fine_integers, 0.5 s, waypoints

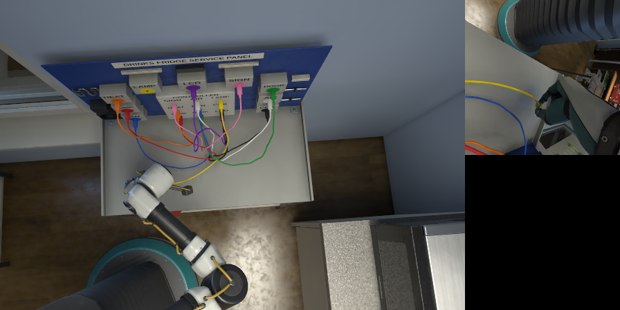R 387 -358 96, 66 -1 -75, -52 72 -47, 0, tips 16 37 124, 16 59 126, 7 44 65, -10 41 57, -21 40 52. Base. Camera 142 -557 1270, 16 -7 -98, -41 -91 0
38687,-35807,9648,-9148,22728,-3580,22,1587,3657,12423,1583,5935,12575,682,4424,6456,-951,4070,5722,-2123,4039,5213,0,0,0

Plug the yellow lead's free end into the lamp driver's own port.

39144,-36962,13013,-7336,22801,-8336,0,1692,5046,11932,1761,4631,12071,682,4524,6256,-1010,4335,5547,-2145,4212,5040,-4,1,-2
